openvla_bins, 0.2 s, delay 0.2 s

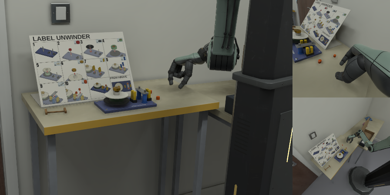R 135 -64 1726, -33 93 12, -78 -35 51, 16, tips 19 31 149, 20 80 150, 8 52 90, -14 49 80. Base. Camera 1372, 4 -95 -31

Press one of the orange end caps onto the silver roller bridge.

125 124 124 158 107 102 35 128 128 128 128 128 128 128 128 128 128 128 128 128 128 128
